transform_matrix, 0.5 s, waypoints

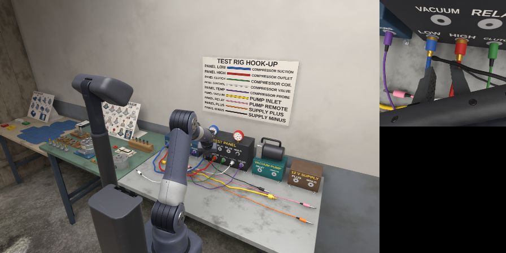R 613 111 905, 47 20 -86, 40 -92 0, 25. Base. Camera -466 -441 1643, 77 49 -41, 52 -85 -3
matrix: 0.789 0.398 0.468 0.613 0.343 -0.917 0.203 0.111 0.510 0.001 -0.860 0.905; gripper: 0.025
base: 0.000 0.000 0.000

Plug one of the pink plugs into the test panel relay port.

matrix: 0.482 0.831 0.278 0.574 0.717 -0.557 0.420 0.146 0.504 -0.003 -0.864 0.908
